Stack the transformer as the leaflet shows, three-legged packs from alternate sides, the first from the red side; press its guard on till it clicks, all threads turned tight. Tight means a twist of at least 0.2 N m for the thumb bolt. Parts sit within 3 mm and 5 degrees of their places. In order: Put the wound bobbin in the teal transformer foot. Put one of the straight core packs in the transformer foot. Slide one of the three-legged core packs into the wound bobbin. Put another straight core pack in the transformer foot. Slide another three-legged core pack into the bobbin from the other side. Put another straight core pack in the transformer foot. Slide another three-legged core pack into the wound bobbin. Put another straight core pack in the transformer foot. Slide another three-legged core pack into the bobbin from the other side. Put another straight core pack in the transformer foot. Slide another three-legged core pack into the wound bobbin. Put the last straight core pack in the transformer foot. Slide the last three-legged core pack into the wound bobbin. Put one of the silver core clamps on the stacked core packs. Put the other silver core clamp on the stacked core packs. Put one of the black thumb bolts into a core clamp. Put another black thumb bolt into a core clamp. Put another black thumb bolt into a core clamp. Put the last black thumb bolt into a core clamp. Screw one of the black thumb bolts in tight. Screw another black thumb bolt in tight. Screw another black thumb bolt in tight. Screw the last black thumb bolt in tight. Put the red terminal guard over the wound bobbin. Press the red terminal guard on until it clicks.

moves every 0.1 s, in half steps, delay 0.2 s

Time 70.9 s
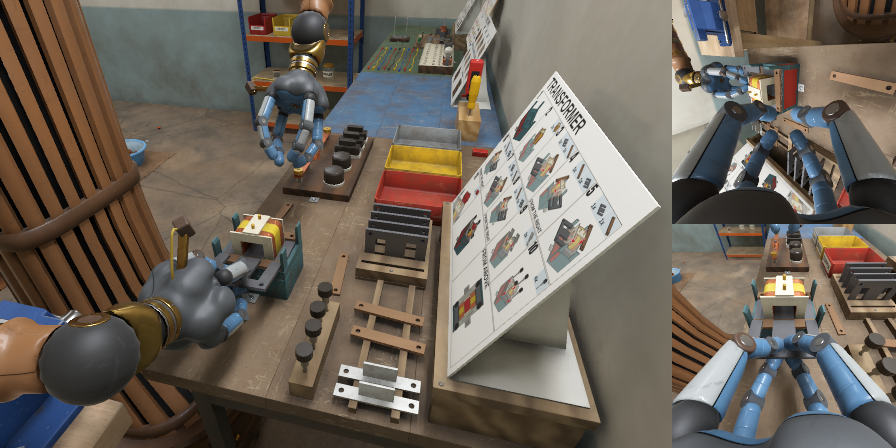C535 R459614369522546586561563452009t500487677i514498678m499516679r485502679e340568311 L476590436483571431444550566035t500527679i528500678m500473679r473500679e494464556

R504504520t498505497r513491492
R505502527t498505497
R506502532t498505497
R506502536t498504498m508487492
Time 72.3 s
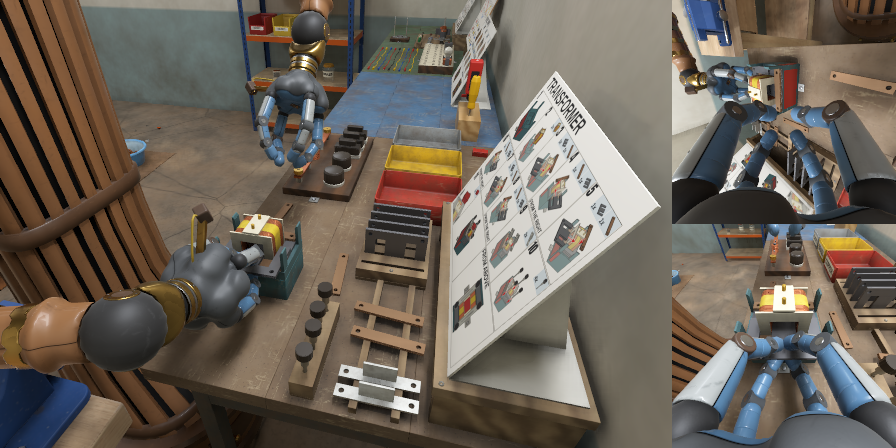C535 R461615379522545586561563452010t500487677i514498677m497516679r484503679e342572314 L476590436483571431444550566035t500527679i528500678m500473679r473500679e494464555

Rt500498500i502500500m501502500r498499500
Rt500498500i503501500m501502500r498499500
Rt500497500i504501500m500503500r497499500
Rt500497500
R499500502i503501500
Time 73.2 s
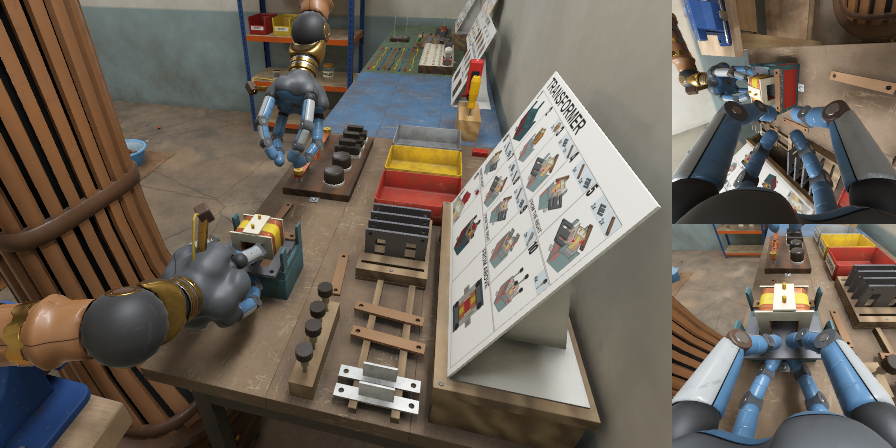C535 R461616379521547586561563451019t500482677i519498677m497521679r480502680e342571313 L476590436483571431444550566035t500527679i528500678m500473679r473500679e494464555

R491478476t500499501i500501501m502500500r499499500
R496480488i501501500
R499484504t500498501i502501500r500498500
R504494520m501500500
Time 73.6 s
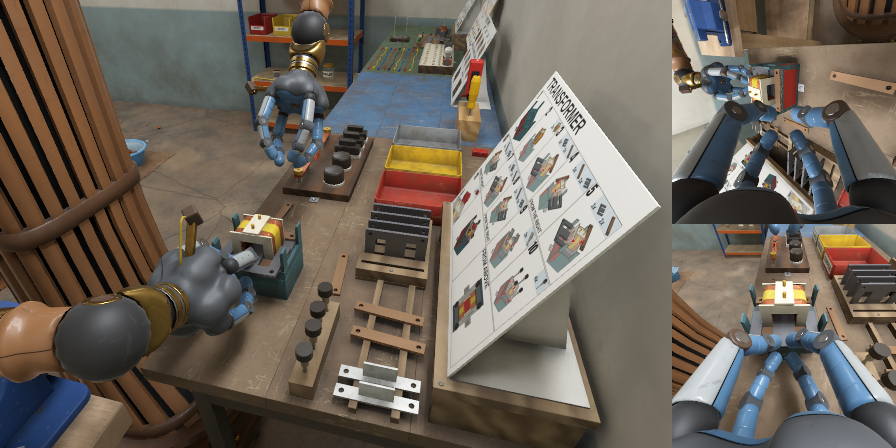C535 R460613373522547586560562450020t500481677i519498678m497521679r479502679e340569311 L476590436483571431444550566035t500527679i528500678m500473679r473500679e494464556

R507500530i501501501
R506502532
R505502529m501500500
R503502522
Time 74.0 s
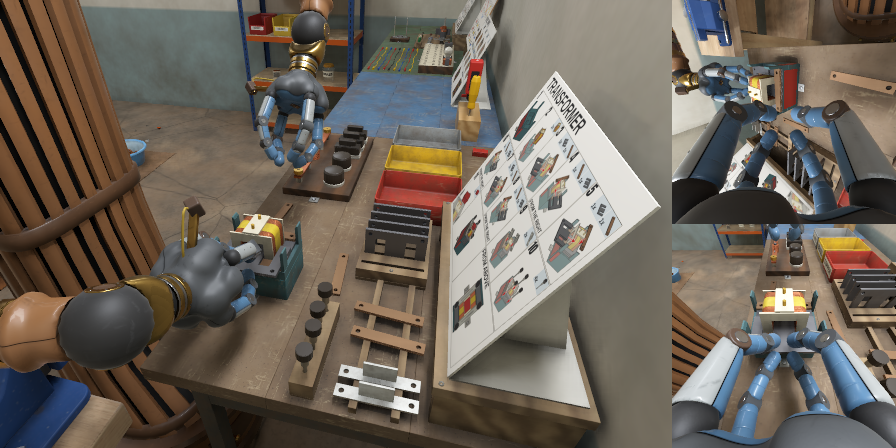C535 R460611376521547586561562451022t500480678i521499678m499520679r479500679e341569311 L476590436483571431444550566035t500527679i528500678m500473679r473500679e494464555

R502502513
R500500506
hold
hold
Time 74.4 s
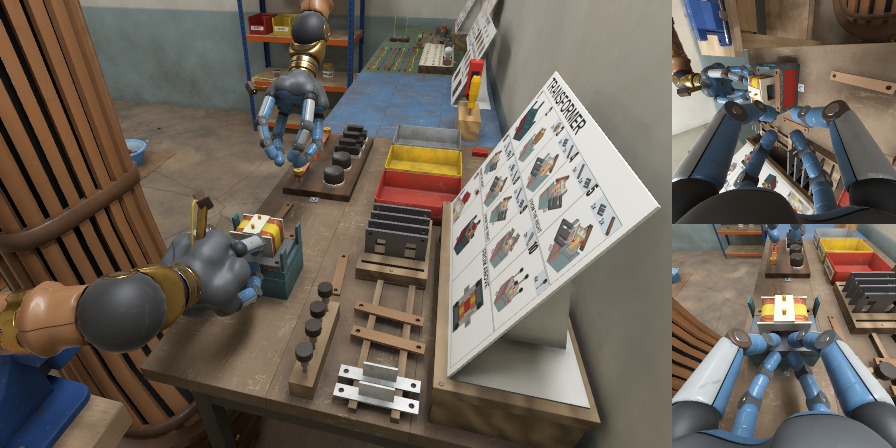C535 R462612381521547586560562451021t500480678i521500679m500520679r480500679e343571313 L476590436483571431444550566035t500527679i528500678m500473679r473500679e494464555

Rm500501499r499500500
hold
Rm500501500
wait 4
L500502500
Rr499500501 L501506498501498498500
L501508498501496496500
L503510499501496496500e490544528
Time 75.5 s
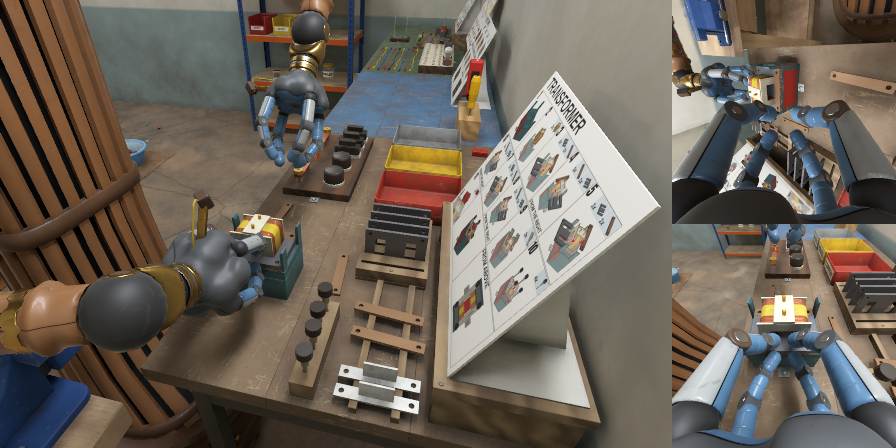C535 R462611381521547586561562451022t500480678i521500679m500521679r479500679e343571313 L476591436483571431444550566035t500527679i528500678m500473679r473500679e494466556

L503510499501496498500e488548528
L503510499501496498500e484554533
L503510499503496497500e480560540
L501508498e475566540
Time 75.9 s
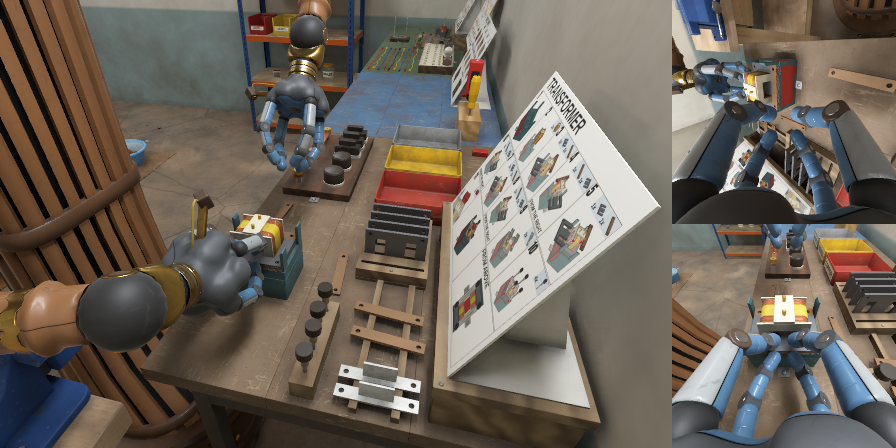C535 R462611381521547586560562451022t500480678i521500679m500521679r479500679e343571313 L477593436486572432443551564035t500527679i528500678m500473679r473500679e492474562

L498506499503498499500e472568537
Le465574541
L497500501500498500500e461574539
L496498501499500502500e461572533
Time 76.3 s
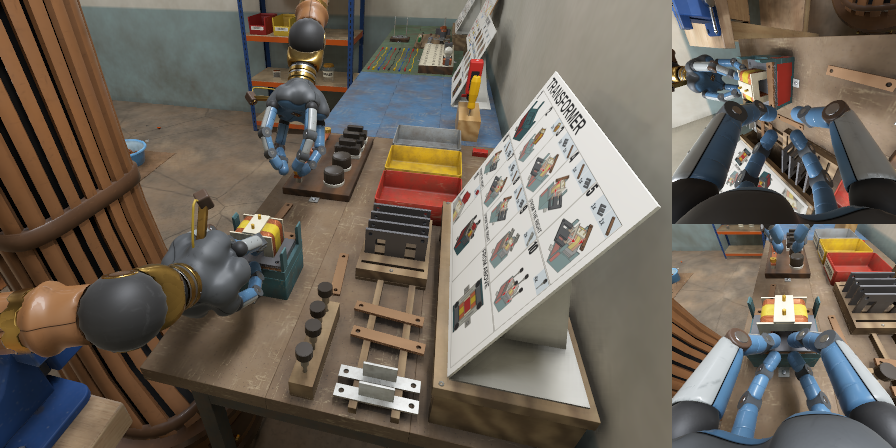C535 R462612381521547586560562451022t500480678i521500679m500521679r479500679e343571312 L478595435489573433442550564035t500528679i528500678m500473679r473500679e486488571

L495494502e459572528
L495490502499502502500e460564524
Rr499499500 L493488502499504502500e464558519
L493488502497504501500e462556517
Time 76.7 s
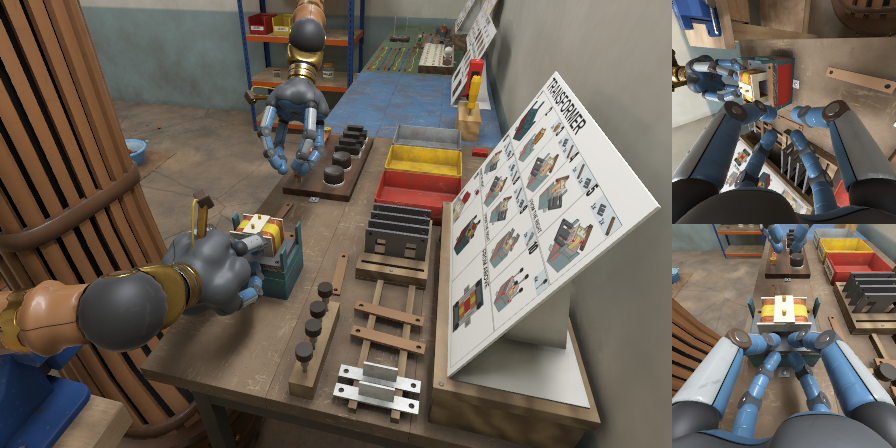C535 R462611381521547586560562451022t500480678i521500679m500521679r479500679e343571313 L477594436488573433442549564035t500528679i528500678m500472679r473500679e474507581

L493488502497504503500e466552513
L495488502e472544507
L496490501497502501500e479532505
Rm500499500 L496492501497502501500e486520504
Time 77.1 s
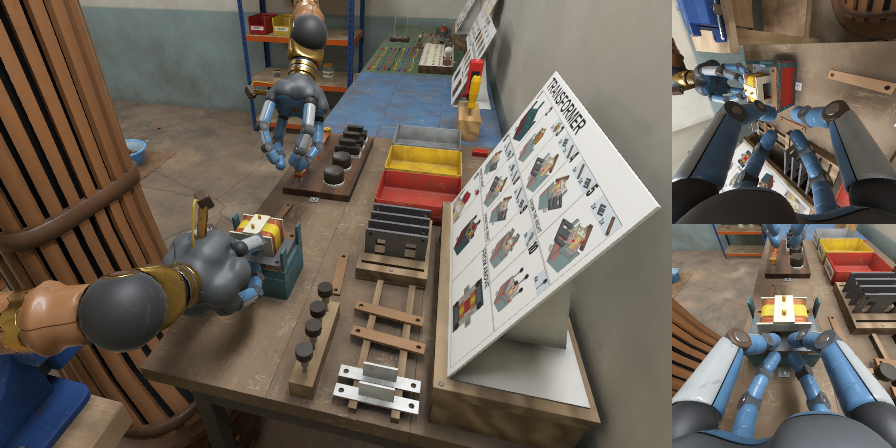C535 R462612381521547586560562451022t500480678i521500679m500521679r479500679e343571313 L476592436485572432443549565035t500528679i528500678m500472679r473500679e468516583

L497494501e494512498
Le498506499
hold
Rr499501500
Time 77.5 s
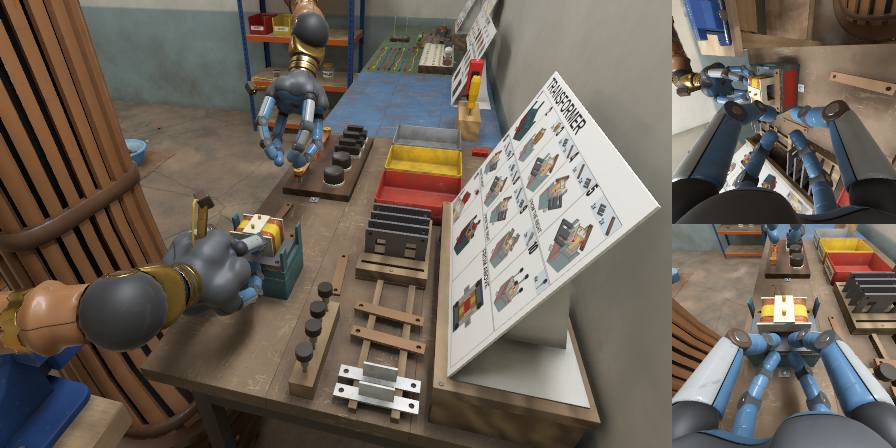C535 R462611381521547586560562451022t500480678i521500679m500521679r479500679e343571313 L476590436483571431443550565035t500528679i528500678m500472679r473500679e464521584

Rr499501501
R498498499
R493488485
R490476467t500498500i502500499m500502500r498500500
R502466458491494495500t500492500i508500499m500508500r493500499
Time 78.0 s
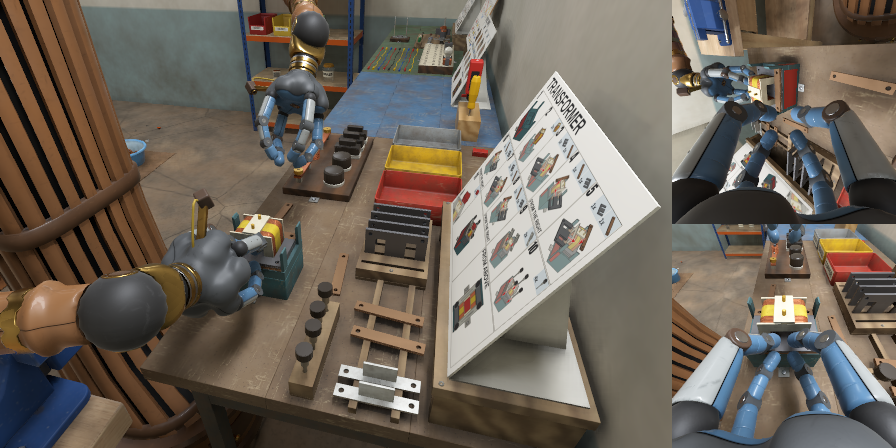C535 R462611380521547586561562451022t500480678i521500679m500520679r478500679e343571313 L476590436483571431443550565035t500528679i528500678m500472679r473500679e464522584

R521458463483488488500t500492500i508500500m500509500e537466456
R535460478477484486500r494500500
R541466491476484485500
R545470499474484483500
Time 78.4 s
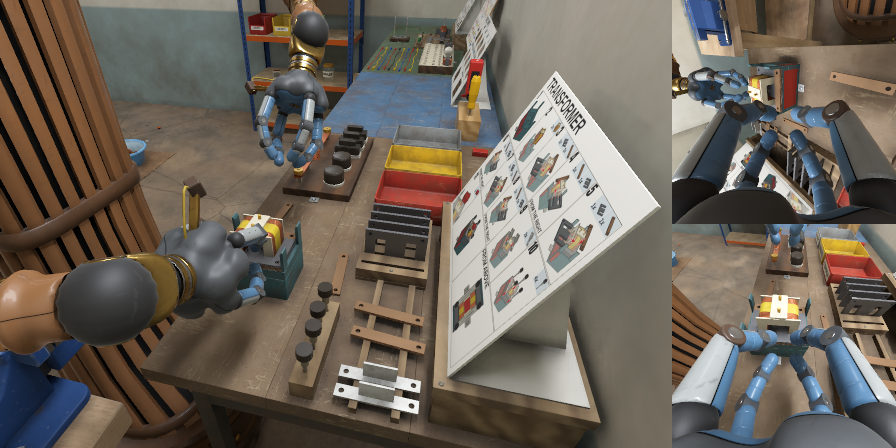C535 R464604372519553582567554449036t500472678i527500678m500527679r473500678e345566307 L476590436483571431443550565035t500528679i528500678m500472679r473500679e464522584

R546472501475482481500i501500500
R545474499474482483500
R546478497476482485500
R549482498476480485500
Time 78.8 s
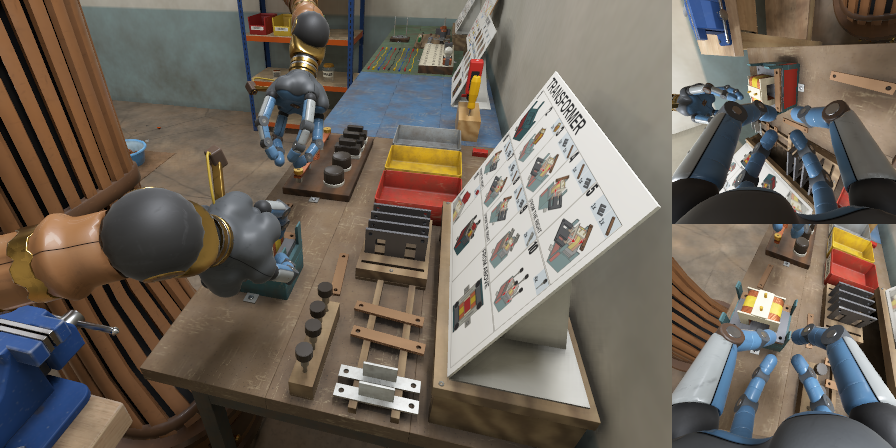C535 R476597371515568572581533452039t500471678i529500679m500529679r471500679e363556297 L476590436483571431443550565035t500528679i528500678m500472679r473500679e464522584

R551486499476480485500e579456479
R549490500476478485500e578454483
R549492498475478487500e580456490
R549496498476478490500e580458494
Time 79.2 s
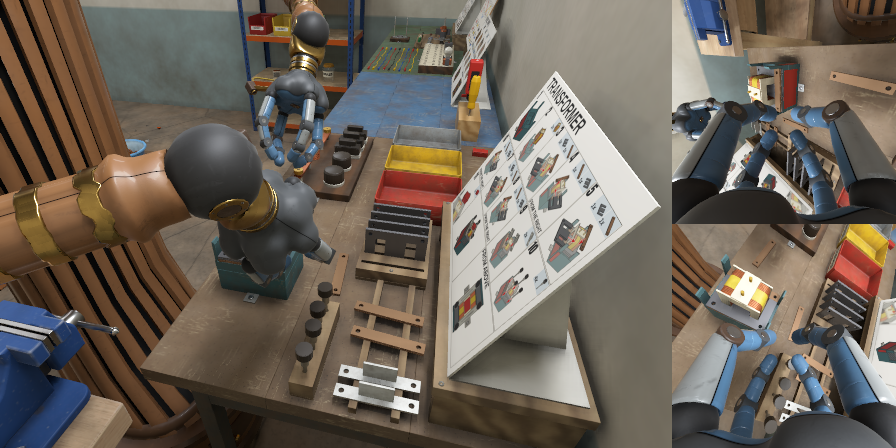C535 R487595370512579560591515462039t500471678i529500679m500529679r471500679e381547292 L476590436483571431443550565035t500528679i528500678m500472679r473500679e464521584

R549500498476476490500e578460500
R549504498476476490500e576462505
R547508499476476490500e575460509
R542514500475474491500
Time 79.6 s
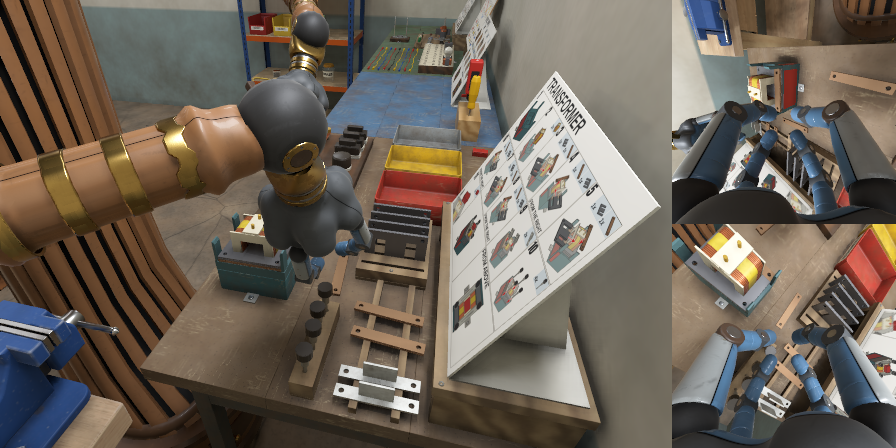C535 R499595369508588547598502478039t500471678i529500679m500529679r471500679e398537292 L476590436483571431443550565035t500528679i528500678m500472679r473500679e464521585

R540518499477474494500
R539522499479474495500
R536526500479474495500
R536532500476474496500
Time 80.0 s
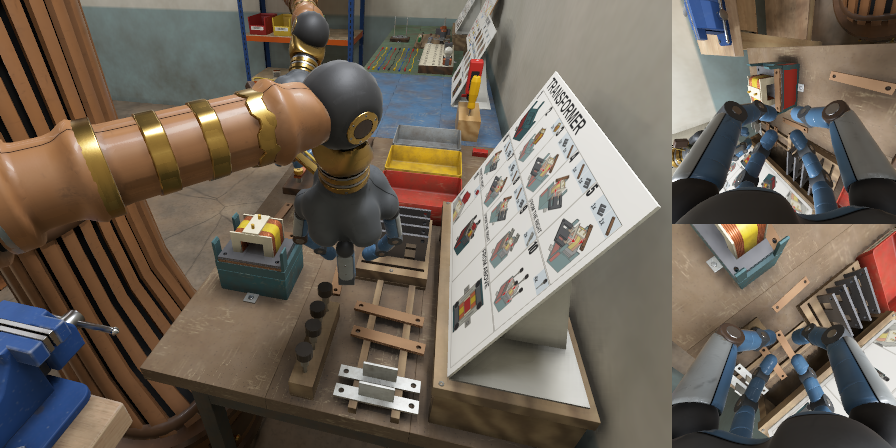C535 R507599369505594535600496496039t500471678i529500679m500529679r471500679e410532294 L476590436483571431443550565035t500528679i528500678m500472679r473500679e464521585

R534536501477472498500
R532538500477472498500e563478537
R532538500478472497500e559480537
R530536500478474497500
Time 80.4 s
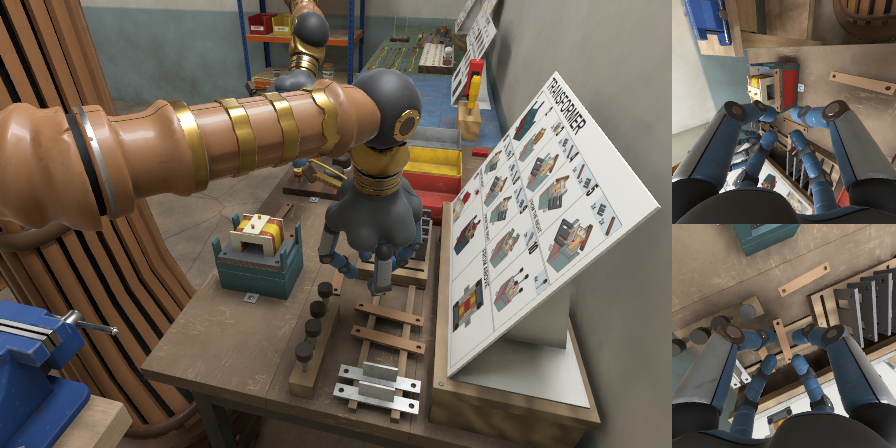C535 R516608368500599517598496521039t500471678i529500679m500529679r471500679e427526303 L476590436483571431443550565035t500528679i528500678m500472679r473500679e464521585

R528534499479476499500
R521526501484480499500
R513518500488486498500
R504508499
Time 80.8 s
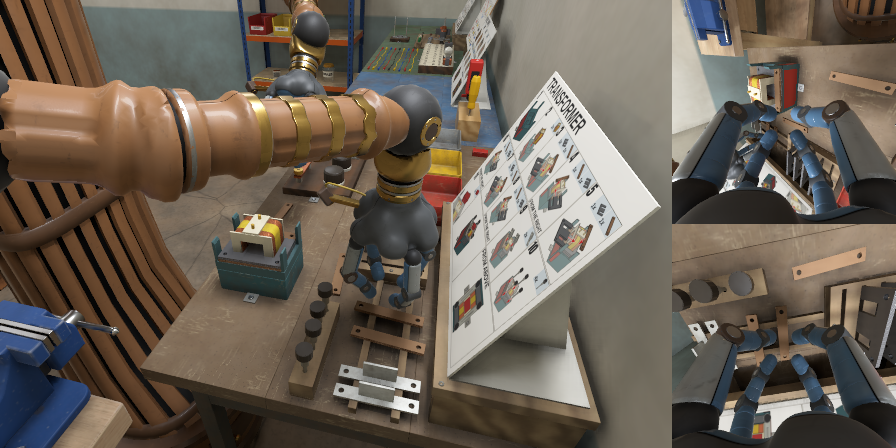C535 R523616368499600504592499538039t500471678i529500679m500529679r471500679e435524309 L476590437483571431443550565035t500528679i528500678m500472679r473500679e464521585

R499502497498498499500
hold
hold
hold
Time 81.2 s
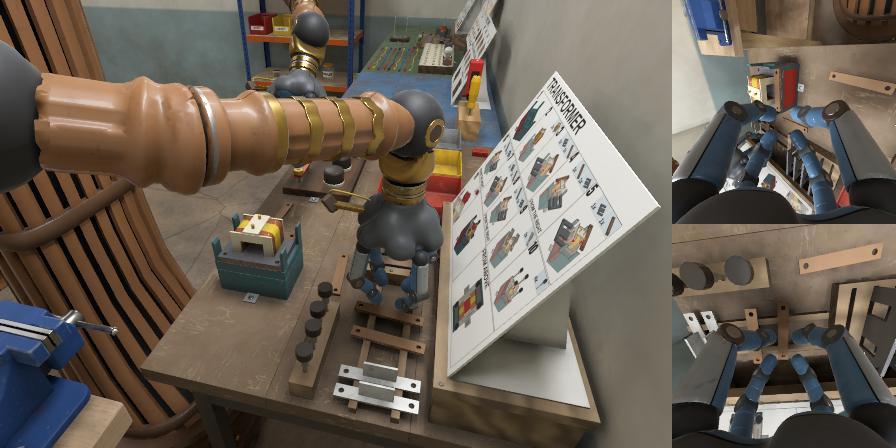C535 R524618368499600500590501543039t500471678i529500679m500529679r471500679e439523313 L476590437483571431443550565035t500528679i528500678m500472679r473500679e464521585

R497498501
hold
R496512499
R497530497
R497536497
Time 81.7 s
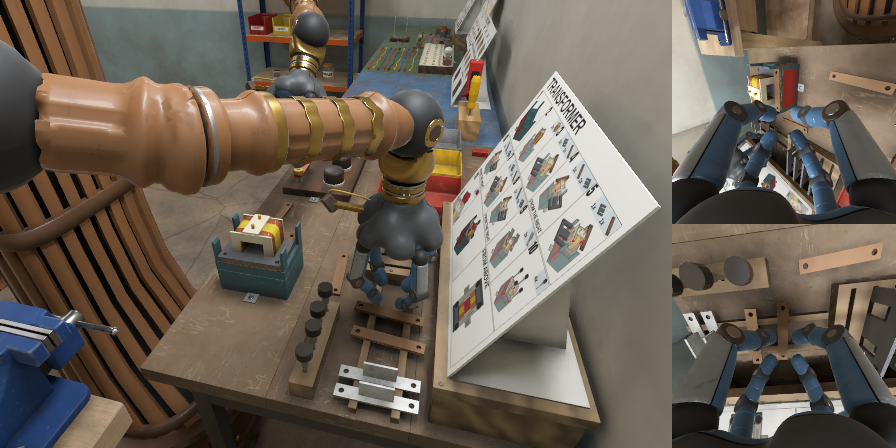C535 R524618368500600500590500543039t500471678i529500679m500529679r471500679e439523313 L476590437483571431443550565035t500528679i528500678m500472679r473500679e464521585

R496534499501500498500e503514510
R496528499
R496522499
R498512499
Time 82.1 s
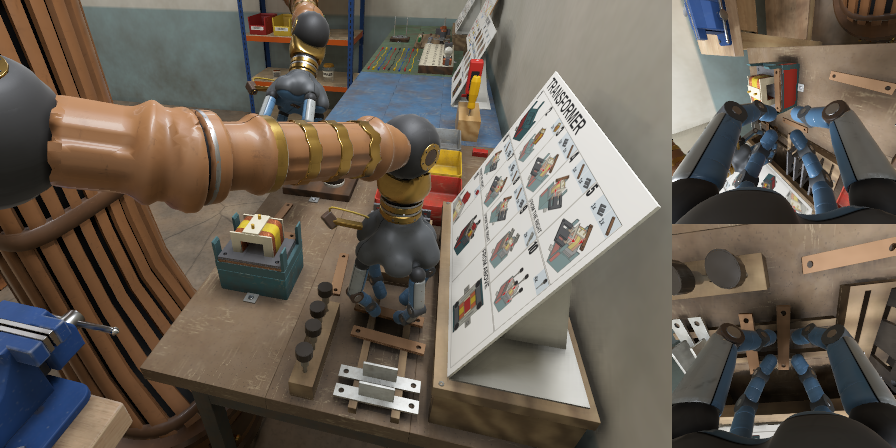C535 R524626368500600500591500542039t500471678i529500679m500529679r471500679e438527314 L476590437483571431443550565035t500528679i528500678m500472679r473500679e464521585

hold
hold
Rt500504500i496500500m500496500r504500500
Ri495500500m500495500r505500500
Rt500504500i495500500m500495500r505500500
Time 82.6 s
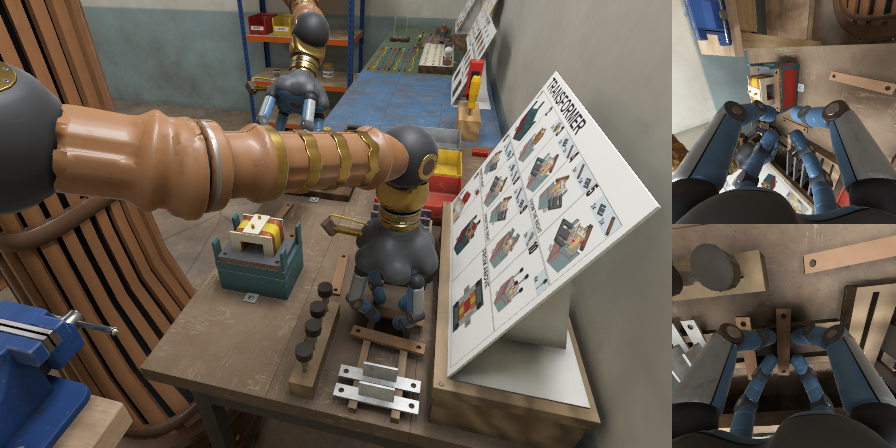C535 R524628368500600500591500543039t500471678i529500679m500529679r471500679e438528315 L476590437483571431443550565035t500528679i528500678m500472679r473500679e464521585

Rt500504500i495500500m500495500r505500500
Rt500504501i495500500m500495500r505500500
Rt500504501i495500500m500495500r501500500
Rt500501500i498500499m500499499r502500499
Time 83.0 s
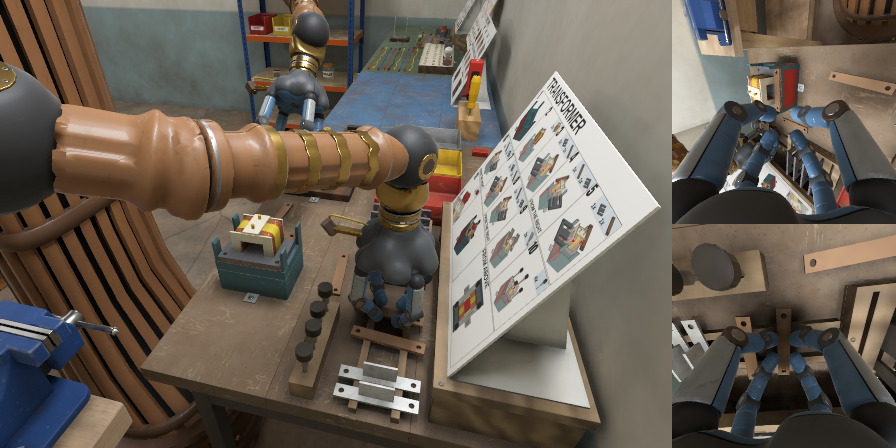C535 R524628367500600500591500542027t500477679i523500679m500523679r476500680e438528315 L476590437483571431443550565035t500528679i528500678m500472679r473500679e464521585

Rt500503498i495500497m500495497r506500497
Rt500507496i490500495m500490495r512500495
Rt500506497i492500496m499492497r509500496
R496496499t500505498i492499497m499492497r509501496
R496486499i492498497
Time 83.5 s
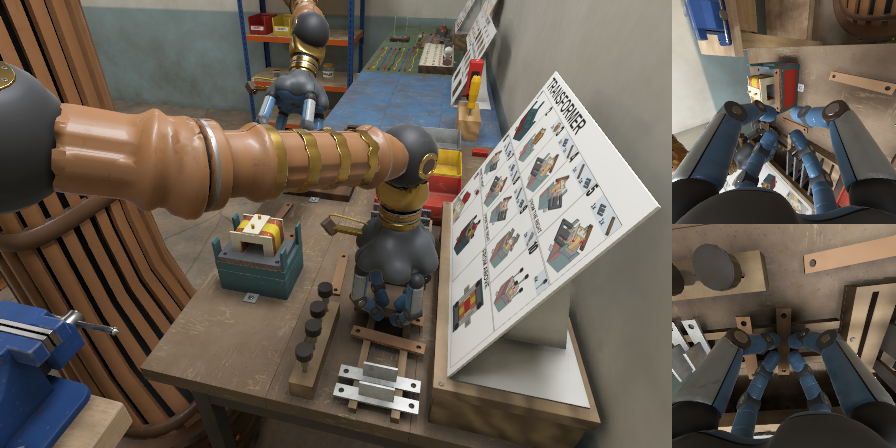C535 R524628368500600500591500543021t500480678i520501678m501520678r479499679e438528315 L476590437483571431443550565035t500528679i528500678m500472679r473500679e464521585

R498476499t500503499i495498498m498495498r506502498 L496498499
R498472499
R496478499
R496488499
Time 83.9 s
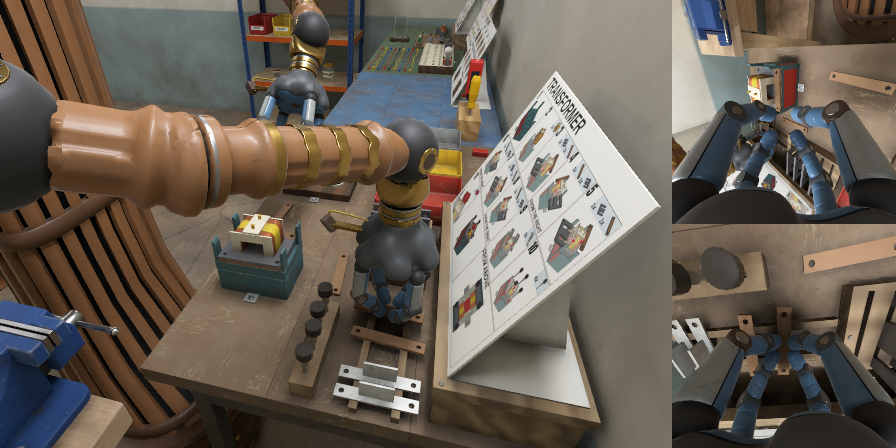C535 R524625368500600500590500543018t500481678i519503678m502519678r481497678e438527314 L476590437483571431443550565035t500528679i528500678m500472679r473500679e464521585

Ri494497497m498494497r506503497
Rt500504498i493497497r507503496
Rm497493497r508503496
hold
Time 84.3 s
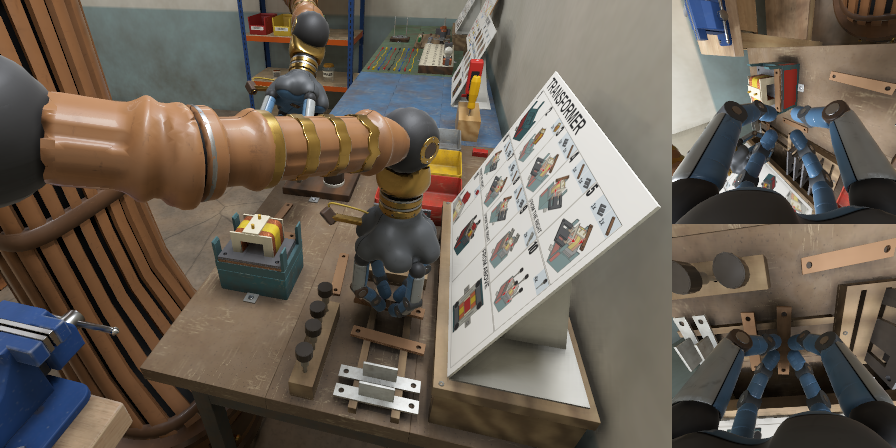C535 R524623368500600500591500543018t500481678i519503678m503519678r481497679e438526313 L476590437483571431443550565035t500528679i528500678m500472679r473500679e464521585

hold
hold
hold
R497496497
hold
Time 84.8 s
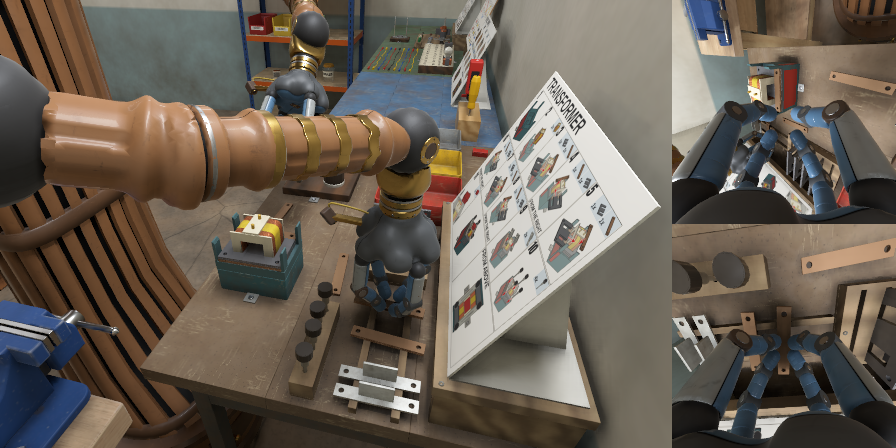C535 R524623368500600500591500543018t500481678i519503679m503518678r481497679e438526313 L476590437483571431443550565035t500528679i528500678m500472679r473500679e464521585

hold
hold
R489474500504500499500
R480446502511500498500e479480469
R473422499517498495500
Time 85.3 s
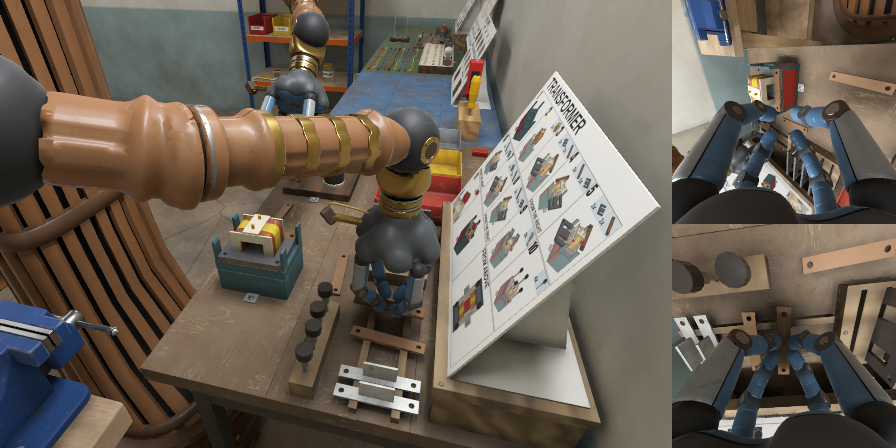C535 R524623367500600500591500543018t500481678i519503679m503518678r481497679e438526313 L476590437483571431443550565035t500528679i528500678m500472679r473500679e464521585

R468406500519498494500
R465400503521498495500
R467400503523496495500e456480457
R467400503523496495500e458480462
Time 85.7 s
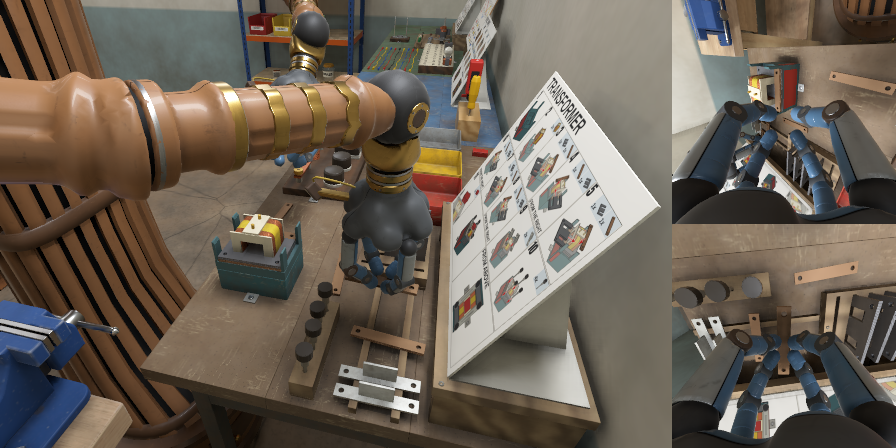C535 R519607368504599511590492543018t500481678i519503679m503518678r481497679e430522303 L476590437483571431443550565035t500528679i528500678m500472679r473500679e464521585

R467398503523498495500e455486465
R465400503523498495500e457488470
R463402504523496495500e457492472
R453410507523496495500e449500471
